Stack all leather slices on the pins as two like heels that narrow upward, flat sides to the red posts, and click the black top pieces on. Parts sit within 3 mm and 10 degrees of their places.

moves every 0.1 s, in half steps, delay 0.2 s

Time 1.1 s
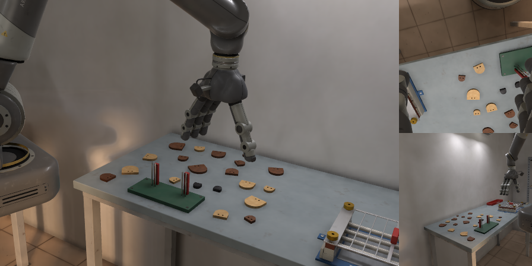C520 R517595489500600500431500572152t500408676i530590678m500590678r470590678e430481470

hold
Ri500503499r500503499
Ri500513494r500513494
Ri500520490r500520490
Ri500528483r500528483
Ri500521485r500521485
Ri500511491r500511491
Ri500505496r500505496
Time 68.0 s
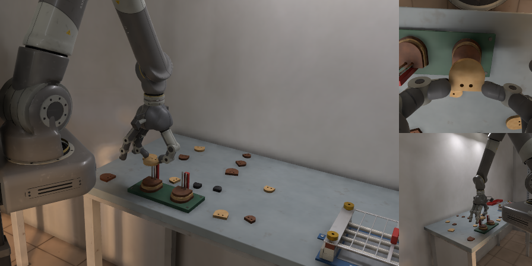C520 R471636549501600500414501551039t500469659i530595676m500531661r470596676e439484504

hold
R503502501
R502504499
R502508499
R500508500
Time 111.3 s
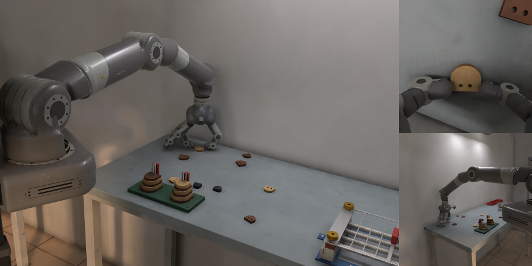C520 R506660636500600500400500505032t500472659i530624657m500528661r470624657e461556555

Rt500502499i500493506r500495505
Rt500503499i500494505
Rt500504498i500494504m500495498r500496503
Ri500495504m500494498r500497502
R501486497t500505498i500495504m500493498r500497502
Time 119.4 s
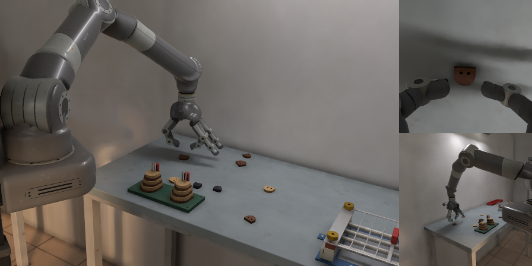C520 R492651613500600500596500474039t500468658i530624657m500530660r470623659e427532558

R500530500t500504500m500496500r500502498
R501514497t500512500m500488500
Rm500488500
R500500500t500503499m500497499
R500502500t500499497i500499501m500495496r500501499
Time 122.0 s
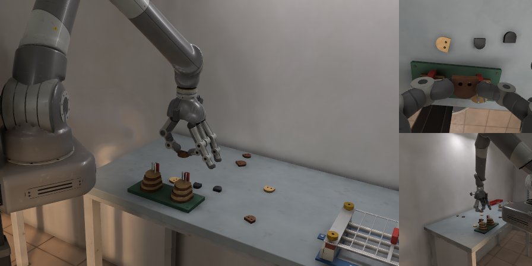C520 R494631549500600501588500452027t500473658i530597675m500524660r470606672e423496529

R501520477
R500506493497500499500
hold
hold
hold
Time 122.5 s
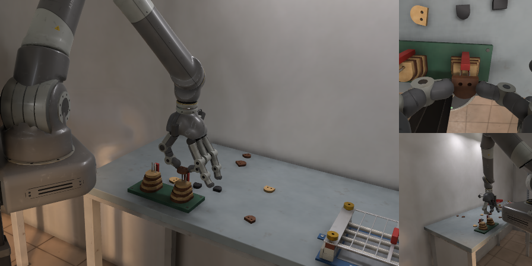C520 R495636535500600500586500449027t500473658i530595676m500524660r470603674e427494527

hold
R502500499
R503502501
hold
hold
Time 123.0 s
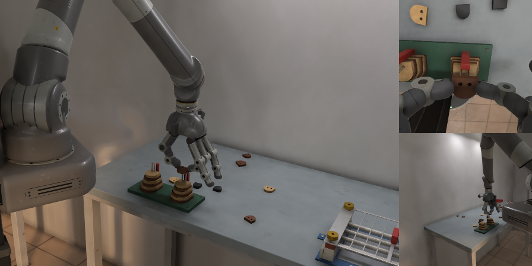C520 R495636535500600500586500450027t500473658i530595676m500524660r470603674e427495527

hold
hold
R498502501
R497504499
R499506498
R500506500
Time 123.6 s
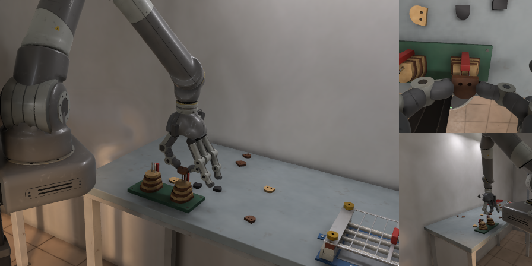C520 R495636535500600500586500450027t500473658i530595676m500524660r470603674e427495528

R500508500
R500510500
R500512500
R500512500
R500510500
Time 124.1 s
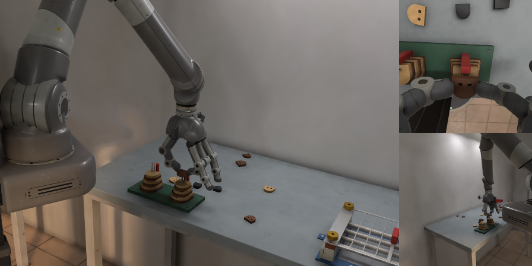C520 R495638535500600500586500450027t500473658i530595676m500524660r470603674e428496529

R500510500
R500512500
R500512500
R500510500
R500510500
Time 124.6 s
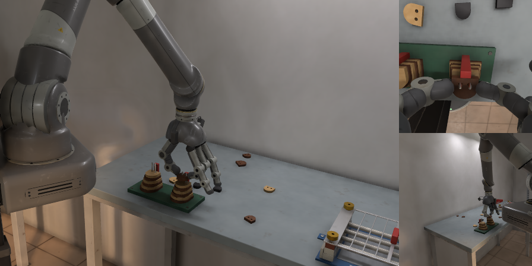C520 R495642535500600500586500450027t500473658i530595676m500524660r470603674e430497530

R500510500
R500510500t500509496m500485493
Rt500504498m500493497r500502499
Rt500499500m500501500r500501500
Rt500498500m500502500
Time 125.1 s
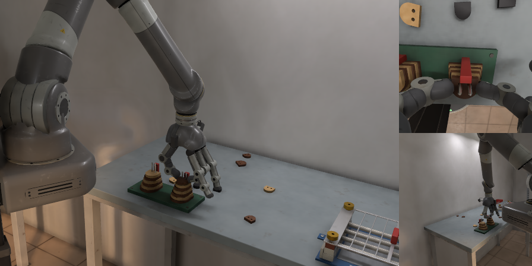C520 R495644535500600500586500449027t500473659i530595676m500524660r470603674e432499532

Rt500497500m500504500
Rt500494500i500507497m500507500r500505497
Rt500496500i500518490m500505500r500513491
Ri500520488
Ri500518488r500514489
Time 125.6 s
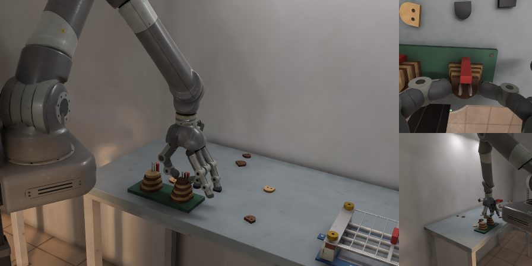C520 R495644535500600500586500450036t500469658i530599674m500529661r470606672e432499532

R500488500i500513491
R500470500i500509493
R513466518500502500500
R532476543500506500500r500505496
R552492571500516500500
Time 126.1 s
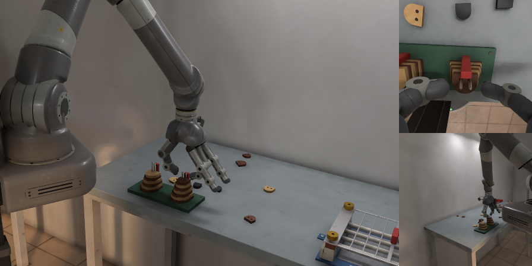C520 R495640536500600500586500449039t500467658i530623659m500530661r470621661e430497530

R567502593500530500500i500501499e514562566
R572508601500536500500e519578572
R573512605500538500500
R572516603502538499500
R574518602502538499500
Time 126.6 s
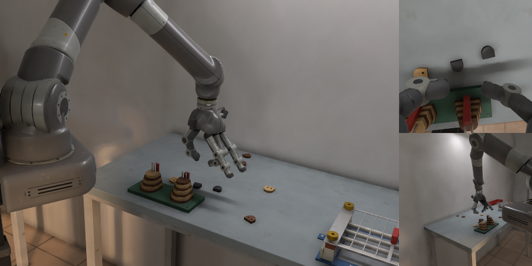C520 R511639559500600499572499431040t500467658i530624657m500530661r470625657e432509543

R574518602502540499500
R574520602503538498500
R569522596503534498500
R562522586503530498500
R555522576503526498500
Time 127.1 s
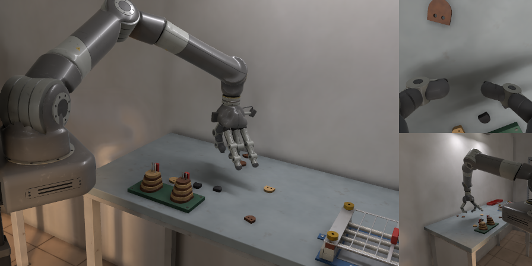C520 R531644587499600498542499409040t500467658i530625657m500530661r470625657e444534555

R544524560504516499500
R532522543504508499500
R519512521
R506502505
hold
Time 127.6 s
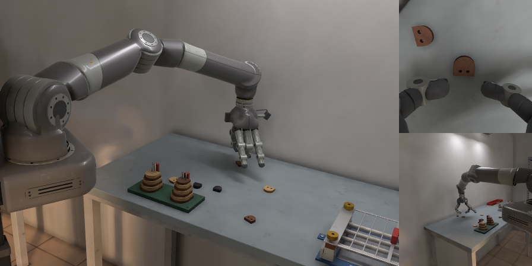C520 R542651604499600499526499404040t500467658i530625657m500530661r470625657e460556555

hold
R500522500
R499544498
R499544498
R502530499t500505500m500495500
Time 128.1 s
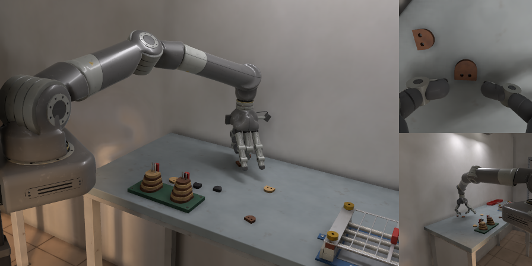C520 R542654604500600500527500404040t500467658i530625657m500530661r470625657e461557555

R500516500t500513500m500487500e495516503
R500506500e492508503
Rt500506499m500498499
R501502497t500500497i500498502m500493495r500498502
Ri500495504m500493496r500496504
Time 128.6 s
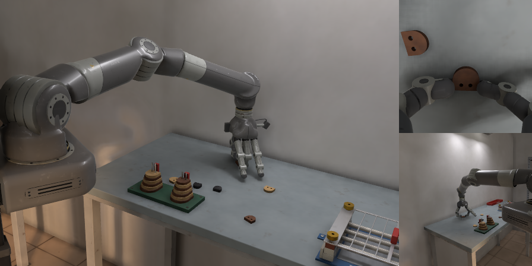C520 R542659604500600500527500404028t500474660i530625657m500525662r470625657e461562556

Ri500494505r500495504
Rt500503498i500494505m500493498r500495504
Rt500505498i500493505m500493497r500495504
R500496500t500506498i500493505m500492497r500493505
R500478500500498500500i500494504m500491497r500493505
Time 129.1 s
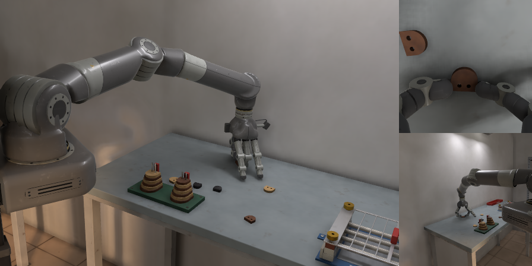C520 R542660604500600500527500404028t500471658i530618663m500523660r470619662e461562556

R496456498500490500500t500507497i500493504m500490496r500494504
R486428490500460500500t500507497i500494504m500489496r500493504
R475408481500430500500t500508497i500494504m500488495r500493504
R465414473500412500500i500495503m500487494r500493504
R457430466498404501500t500509496i500495503m500486494r500495503
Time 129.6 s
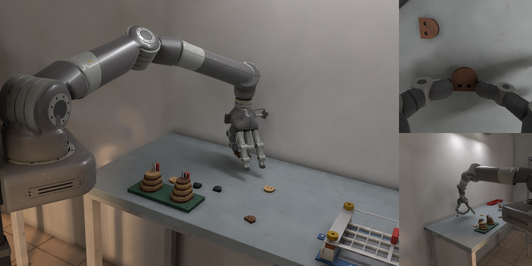C520 R540648602500600500546500411028t500472658i530608669m500523661r470609669e458554556

R450446464498400501500i500495502m500486493r500495503
R444454458498398501500t500510496i500496502m500485493r500495503e461408469
R436460454497396499500t500511495i500496502m500484492r500495503
R435468452497396499500i500496502m500483492r500495502
R434476451498398501500
